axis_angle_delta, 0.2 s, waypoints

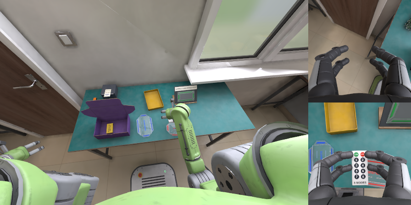R 464 -163 119, 48 2 -88, 3 -100 0, 23, tips 18 -20 129, 18 18 128, -18 25 130, -18 -26 130. L 315 644 164, 52 24 -82, 43 -90 0, 55, tips 18 36 146, 18 -35 146, -18 -35 146, -18 35 146. Base. Camera 103 -8 811, 56 -7 -83, -12 -99 0

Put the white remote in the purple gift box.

right position: -0.1 0.0 0.0; gripper: 2.3; thumb: 0.0 0.0 0.0; index: 0.0 0.0 0.0; middle: 0.0 -0.9 -0.3; ring: 0.0 0.9 -0.3
left position: 0.0 0.0 0.0; rotation: -0.18 -0.75 0.63 0.1; gripper: 5.5; thumb: 0.0 0.0 0.0; index: 0.0 0.0 0.0; middle: 0.0 0.0 0.0; ring: 0.0 0.0 0.0
base: 0.2 0.5 0.0
